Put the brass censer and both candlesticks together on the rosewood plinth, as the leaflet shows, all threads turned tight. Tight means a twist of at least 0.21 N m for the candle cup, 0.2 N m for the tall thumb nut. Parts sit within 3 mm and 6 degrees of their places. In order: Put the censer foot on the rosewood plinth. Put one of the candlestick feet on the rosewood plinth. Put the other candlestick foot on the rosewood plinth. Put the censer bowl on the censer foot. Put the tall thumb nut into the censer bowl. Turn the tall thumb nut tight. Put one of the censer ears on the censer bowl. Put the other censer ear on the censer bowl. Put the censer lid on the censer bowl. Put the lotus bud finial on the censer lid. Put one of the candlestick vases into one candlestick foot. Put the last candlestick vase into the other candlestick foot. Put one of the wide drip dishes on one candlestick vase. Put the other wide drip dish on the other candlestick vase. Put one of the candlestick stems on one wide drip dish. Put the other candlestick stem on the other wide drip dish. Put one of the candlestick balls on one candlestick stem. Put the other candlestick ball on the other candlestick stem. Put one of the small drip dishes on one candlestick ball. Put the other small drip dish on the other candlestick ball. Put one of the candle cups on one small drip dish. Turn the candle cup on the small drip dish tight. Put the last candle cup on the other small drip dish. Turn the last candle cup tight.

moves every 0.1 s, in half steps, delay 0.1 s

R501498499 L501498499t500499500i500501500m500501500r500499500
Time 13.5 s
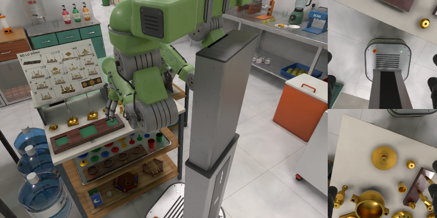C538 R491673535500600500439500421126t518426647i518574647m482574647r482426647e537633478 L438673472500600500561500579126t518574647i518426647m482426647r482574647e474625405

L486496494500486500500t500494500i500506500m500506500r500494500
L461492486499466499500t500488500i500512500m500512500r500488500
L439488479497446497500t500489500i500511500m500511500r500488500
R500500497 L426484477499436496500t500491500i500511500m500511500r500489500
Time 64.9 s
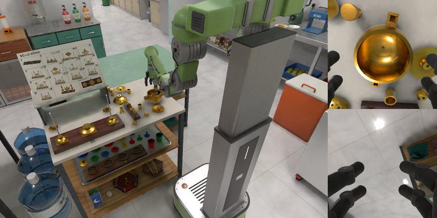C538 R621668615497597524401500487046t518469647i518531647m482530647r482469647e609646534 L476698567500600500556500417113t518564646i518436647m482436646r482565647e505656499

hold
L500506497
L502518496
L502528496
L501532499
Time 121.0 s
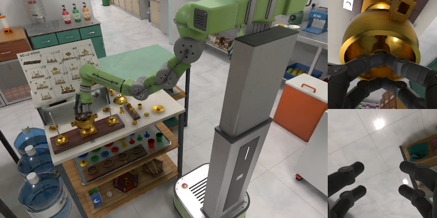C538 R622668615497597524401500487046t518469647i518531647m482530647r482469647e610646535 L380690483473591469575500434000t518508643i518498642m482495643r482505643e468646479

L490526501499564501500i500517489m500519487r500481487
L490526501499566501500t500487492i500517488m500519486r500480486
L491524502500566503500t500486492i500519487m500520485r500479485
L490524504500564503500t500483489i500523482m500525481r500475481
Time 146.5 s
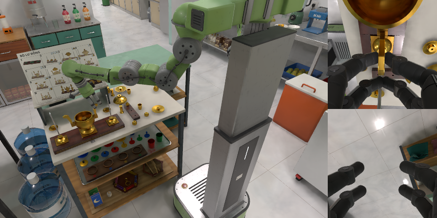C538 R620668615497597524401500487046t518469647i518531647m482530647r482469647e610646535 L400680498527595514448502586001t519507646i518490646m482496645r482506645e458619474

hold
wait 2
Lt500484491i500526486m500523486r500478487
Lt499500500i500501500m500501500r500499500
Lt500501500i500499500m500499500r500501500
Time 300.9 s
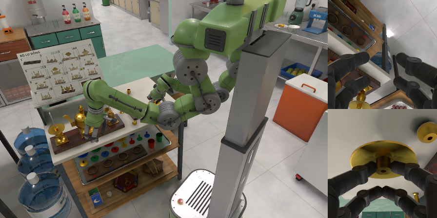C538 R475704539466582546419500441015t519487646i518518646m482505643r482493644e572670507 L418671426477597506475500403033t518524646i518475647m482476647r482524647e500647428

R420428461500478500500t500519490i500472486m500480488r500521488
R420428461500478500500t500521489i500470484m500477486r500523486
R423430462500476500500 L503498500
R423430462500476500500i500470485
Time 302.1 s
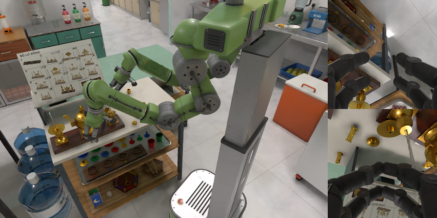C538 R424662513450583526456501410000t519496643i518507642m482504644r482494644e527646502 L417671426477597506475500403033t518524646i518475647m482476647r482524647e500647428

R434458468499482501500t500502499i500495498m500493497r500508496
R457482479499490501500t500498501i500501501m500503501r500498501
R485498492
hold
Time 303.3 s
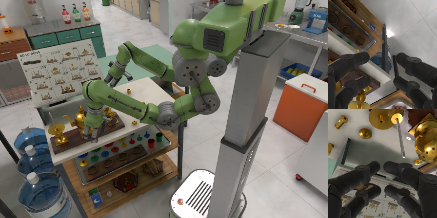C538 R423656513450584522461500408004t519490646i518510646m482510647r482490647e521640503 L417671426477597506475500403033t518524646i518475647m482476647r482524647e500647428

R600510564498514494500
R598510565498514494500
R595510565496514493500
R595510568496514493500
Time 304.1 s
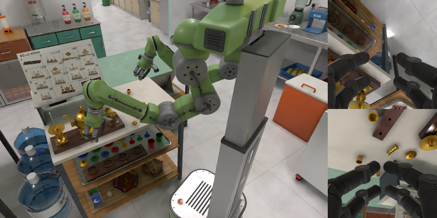C538 R461660542461588526444499417004t519490646i518510646m482510647r482490647e544652513 L417671426477597506475500403033t518524646i518475647m482476647r482524647e500647428

R589510579496516493500
R589512579496516493500
R589510579498516494500
R586510579498516494500
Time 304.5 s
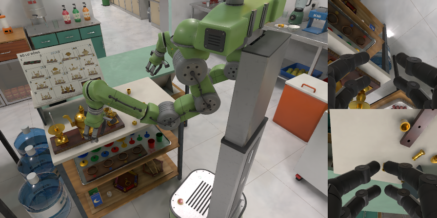C538 R478663558467590527436500423004t519490646i518510646m482510647r482490647e553654518 L417671426477597506475500403033t518524646i518475647m482476647r482524647e500647428

R587510580496516493500
R587510580495516494500
R588510577495514494500
R589508573496514496500
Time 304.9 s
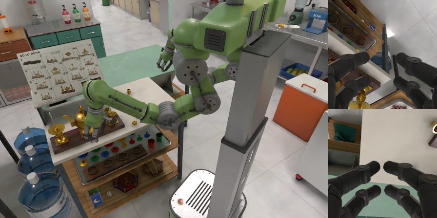C538 R496665575473592527428500431004t519490646i518510646m482510647r482490647e560655522 L417671426477597506475500403033t518524646i518475647m482476647r482524647e500647428

R592510571496516496500
R595510565496516496500
R599508557495514494500
R603510550495514494500
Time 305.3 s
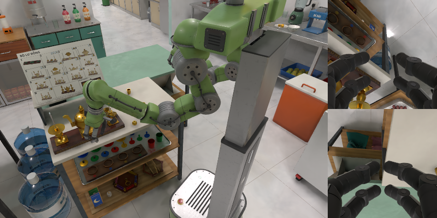C538 R514667590479594526421499438004t519490646i518510646m482510647r482490647e566654525 L417671426477597506475500403033t518524646i518475647m482476647r482524647e500647428

R608510546496514496500e533488500 Le500502500
R610510539496514496500
R610508533496514496500
R610510528496514496500
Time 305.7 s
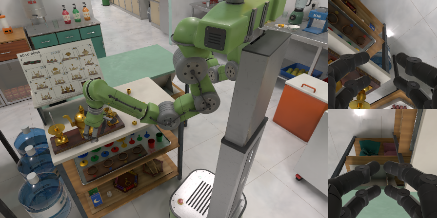C538 R536669599484596524416499446004t519490646i518510646m482510647r482490647e572652526 L417671426476597506475500403033t518524646i518475647m482476647r482524647e500647428

R610510525496512496500
R599508521496510496500
R584506516497510497500
R566504511497508497500
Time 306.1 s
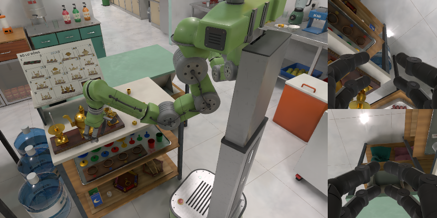C538 R557671605488597522412500453004t519490646i518510646m482510647r482490647e578651527 L418671427477597506475500403033t518524646i518475647m482476647r482524647e500647428

R549502507499506499500
R527500503
hold
hold
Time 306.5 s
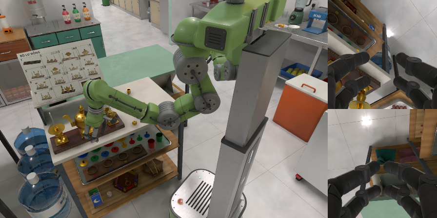C538 R566672607489597522410499456004t519490646i518510646m482510647r482490647e580651528 L418671427477597506475500403033t518524646i518475647m482476647r482524647e500647428

hold
hold
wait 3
B501500496
B503500483
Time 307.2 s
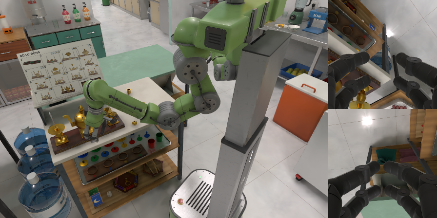C538 R566672607489597522410500456004t519490646i518510646m482510647r482490647e580651528 L418671427477597506475500403033t518524646i518475647m482476647r482524647e500647428

R501500499 B506499466
B508499449
B510499438
B511499432
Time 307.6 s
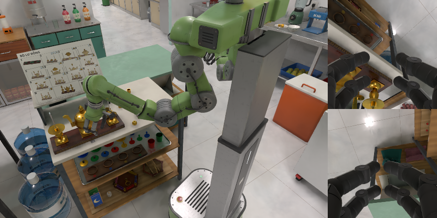C538 R577672607491597523407500464004t519490646i518510646m482510647r482490647e585651528 L414671440477597508467500406033t518524646i518475647m482476647r482524647e496647435

B511498433
B510498440
B508499451
B505500467
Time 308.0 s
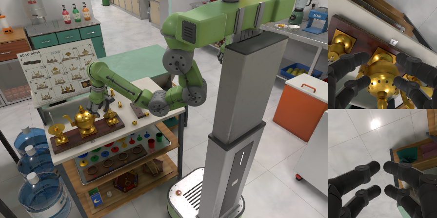C538 R602672607496597524402500482004t519490646i518510646m482510647r482490647e595651526 L411671473479597512450500413033t518524646i518475647m482476647r482524647e491647452

B502500485
hold
hold
hold
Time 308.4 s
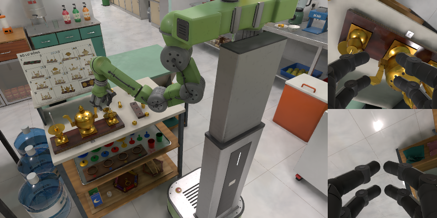C538 R611672605497597524401500488004t519490646i518510646m482510647r482490647e598651525 L412671483480597513445500416033t518524646i518475647m482476647r482524647e490647458

hold
hold
hold
hold
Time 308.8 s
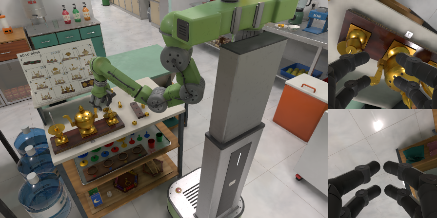C538 R610672605497597524401500488004t519490646i518510646m482510647r482490647e598651525 L412671483480597513445500416033t518524646i518475647m482476647r482524647e490647458

hold
L514520501500488506500t500498500i500502500m500501500r500499500
L528544507498476513500t500496499i500507498m500507498r500493498
L546566521496464517500t500499500i500502500m500501500r500499500
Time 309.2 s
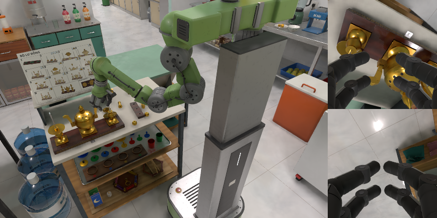C538 R610672605497597524401500488004t519490646i518510646m482510647r482490647e598651525 L412672483478597512448499415032t518524646i518476647m482476647r482524647e491648458

L556570536496458522500
L559564557494452524500
L554550575493450522500r500501500
L539538591490448522500
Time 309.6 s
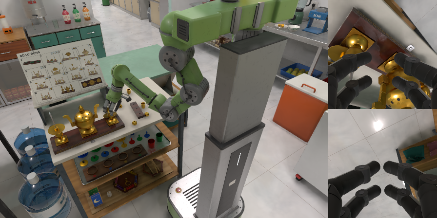C538 R610672605497597524401500488004t519490646i518510646m482510647r482490647e598651525 L422686490463593500474490404029t518523646i518478647m482478646r482522647e505660455

L520528600489448523500
L493518603486446523500
L467514599485444522500
L454516592483444520500
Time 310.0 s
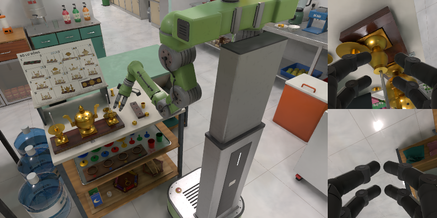C538 R610672605497597524401500488004t519490646i518510646m482510647r482490647e598651525 L425692510453584475514479403029t518523646i518478647m482478647r482522646e499661466

L449522581483450517500
L450528555485460513500e434442612
L452536527490470509500e443448580
L463540498496482504500
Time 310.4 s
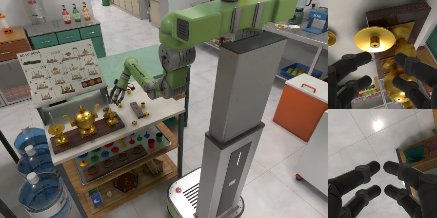C538 R610672605497597524401500488004t519490646i518510646m482510647r482490647e598651525 L415696526456573447550471418029t518523646i518478647m482477647r482522646e484651493

L474534480500492503500
L486520478
L495508488
hold
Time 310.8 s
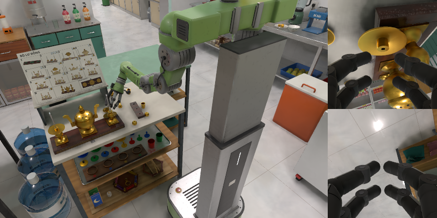C538 R610672605497597524401500488004t519490646i518510646m482510647r482490647e598651525 L409703524459570441558470424029t518523646i518478647m482477647r482522646e479648498

hold
L500500497
hold
L499502493
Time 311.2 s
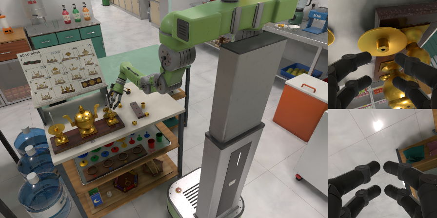C538 R610672605497597524401500488004t519490646i518510646m482510647r482490647e598651525 L409703524459570442557470424029t518523646i518478647m482477647r482522646e479649497

L495512486
L490520480500502503500
L489524478
L487522479
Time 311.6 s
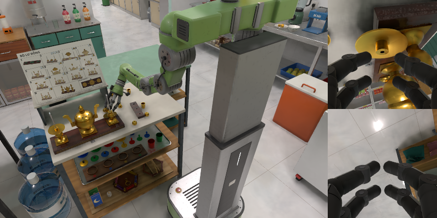C538 R610672605497597524401500488004t519490646i518510646m482510647r482490647e598651525 L408706522458570442557470423029t518523646i518478647m482477647r482522646e479650496

L487520482
L488516484
L492512485
L495510488
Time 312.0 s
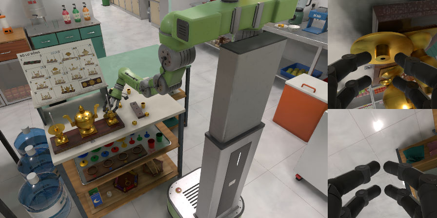C538 R610672605497597524401500488004t519490646i518510646m482510647r482490647e598651525 L406710518458570442557471423029t518523646i518478647m482477647r482522646e478652494

hold
hold
Lt500499500i500501500m500502500r500499500
Lt500496500i500504500m500505500r500495500
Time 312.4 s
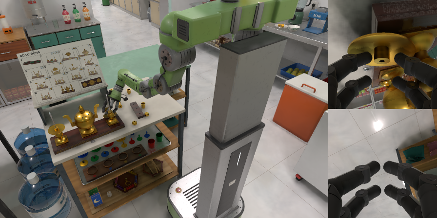C538 R610672605497597524401500488004t519490646i518510646m482510647r482490647e598651525 L405711517457570442557471423028t518523646i518479646m482478647r482522646e478652493

hold
Lt500496500i500504500m500505500r500495500
Lt500496500i500498501m500505500r500495500
Lt500496500m500505500r500495500
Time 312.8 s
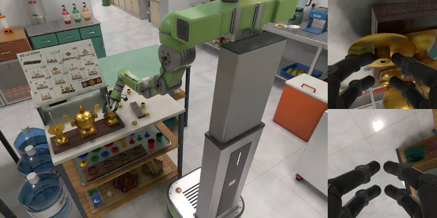C538 R610672605497597524401500488004t519490646i518510646m482510647r482490647e598651525 L405711517458570442557471423020t518518646i518482646m482483647r482517646e478653493

Lt500501500m500505500r500495500
Lm500505500r500495500
Lt500492497i500511496m500511495r500489495
Lt500480491i500526488m500524486r500476486
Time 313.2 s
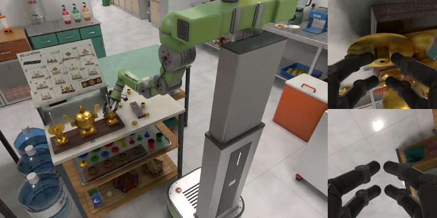C538 R610672605497597524401500488004t519490646i518510646m482510647r482490647e598651525 L405711517458570442557471423020t518518646i518482646m482489647r482511646e478653493

Lt500475488i500534482m500530481r500471481
Lt500481491i500527487m500519489r500481489
Lt500488496i500518494m500510496r500490496
Lt500489496i500517494r500491496
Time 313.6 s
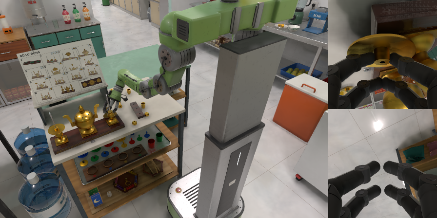C538 R610672605497597524401500488004t519490646i518510646m482510647r482490647e598651525 L405711517458570442557471423015t518514645i518484645m482495643r482505643e478653493

hold
Lt500488495i500517493r500490495
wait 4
L499500496
hold
hold
hold
L497494500
L494486505
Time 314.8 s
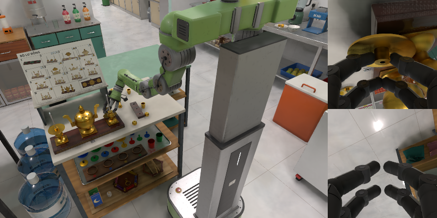C538 R610672605497597524401500488004t519490646i518510646m482510647r482490647e598651525 L405711517458570442557471423015t518515646i518484646m482495644r482506643e478653493

L492476509
L492468512t500485493i500521491m500514492r500486493
L494458514t500487495i500517494m500510495r500490496
L494448511t500485493i500521491m500514492r500486493
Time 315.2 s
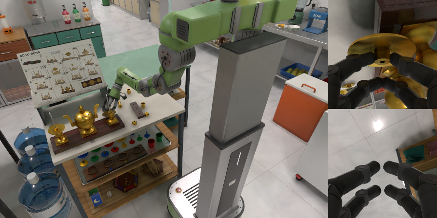C538 R610672605497597524401500488004t519490646i518510646m482510647r482490647e598651525 L403708519458570442557471423015t518515646i518484646m482495643r482506643e477651495

L495442507t500482491i500525488m500518490r500482490
L497442503t500480489i500529485m500521487r500479487
L500462500t500477488i500532482m500524484r500476484
L501484499t500475486i500536479m500527481r500473482
